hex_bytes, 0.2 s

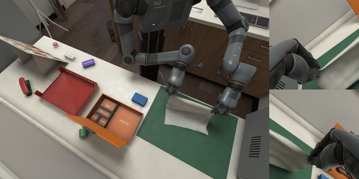R 177 655 304, -15 94 -32, -44 -35 -83, 0, tips 13 46 122, 23 45 123, 6 56 126, -13 48 120. L 377 656 198, -19 93 -32, 45 37 81, 0, tips 16 -39 124, 24 -52 125, 6 -51 125, -13 -48 121. Base. Camera 800, -5 89 45, 100 5 0

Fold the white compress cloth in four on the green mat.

8046B187E86180E7FFFF78008008008008008008008008008008008007FA9518837AB806800FFF800800800800800800800800800800800800800800800
